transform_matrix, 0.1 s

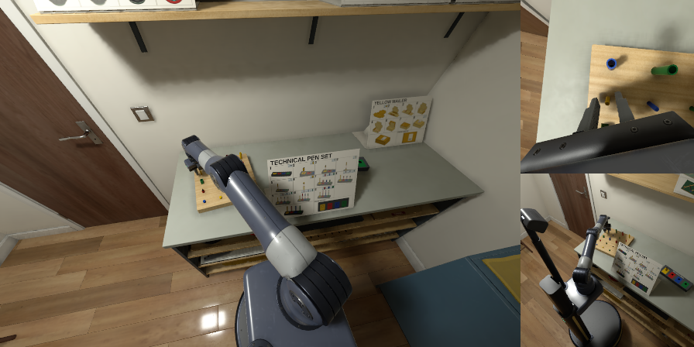R 694 362 882, 18 10 -98, 50 -87 1, 30. Base. Head -9 49. Camera 19 142 1598, 64 -11 -76, -16 -99 0
matrix: 0.846 0.500 0.184 0.694 0.490 -0.866 0.097 0.362 0.208 0.008 -0.978 0.882; gripper: 0.030
base: 0.000 0.000 0.000
head: -0.164 0.861

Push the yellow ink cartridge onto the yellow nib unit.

matrix: 0.846 0.500 0.184 0.694 0.490 -0.866 0.098 0.362 0.208 0.008 -0.978 0.877
